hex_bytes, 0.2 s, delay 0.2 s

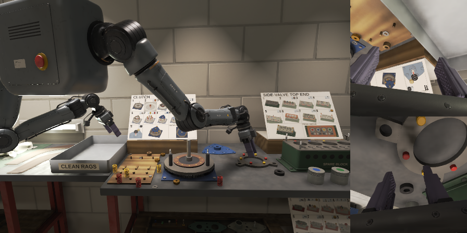R 379 355 907, 29 94 -18, 53 0 85, 48. L -339 258 1007, 38 87 32, -65 0 76, 94. Base. Camera 419, 0 18 98, 100 2 0

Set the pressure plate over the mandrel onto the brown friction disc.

83780689E7E680380A7D7800800800800800800000800800800
